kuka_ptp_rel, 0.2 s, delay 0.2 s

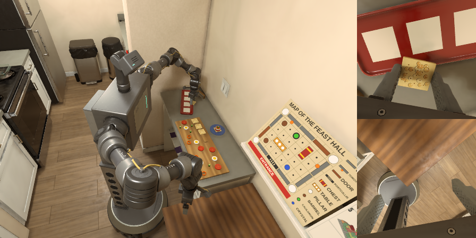R joints -56 134 48 119 -64 12 157, 457 -348 261, 0 0 -100, 0 -100 0, 110. L joints 85 80 -119 85 -56 2 -101, 358 646 63, 0 0 -100, 29 96 0, 50. Torso joints 929. Base. Camera 461 -805 1217, -11 72 -69, 98 19 4

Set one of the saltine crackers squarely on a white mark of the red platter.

R: PTP_REL {A1 0.01, A2 0.03, A3 0.02, A4 0.03, A5 -0.01, A6 0.00, A7 0.07}
L: PTP_REL {A1 -2.43, A2 -0.06, A3 -0.12, A4 -9.69, A5 1.27, A6 6.25, A7 -2.24}
L: GRIP(48.6)
